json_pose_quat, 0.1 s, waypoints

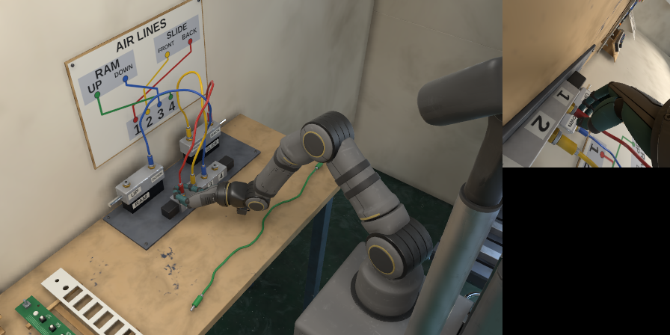R 634 47 919, 97 -17 -19, 18 98 4, 10, tips 9 29 104, 18 50 105, 3 52 106. Base. Camera -116 695 1900, 46 -57 -68, -78 -62 0
{"arm": {"position": [0.634, 0.047, 0.919], "rotation": [0.635, 0.081, 0.767, -0.042], "gripper": 0.010, "thumb": [0.009, 0.029, 0.104], "index": [0.018, 0.050, 0.105], "middle": [0.003, 0.052, 0.106]}, "base": [0.000, 0.000, 0.000]}

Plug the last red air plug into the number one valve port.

{"arm": {"position": [0.633, 0.047, 0.919], "rotation": [0.636, 0.081, 0.766, -0.042], "gripper": 0.016, "thumb": [0.009, 0.024, 0.104], "index": [0.018, 0.055, 0.105], "middle": [0.003, 0.056, 0.106]}, "base": [0.000, -0.001, 0.000]}
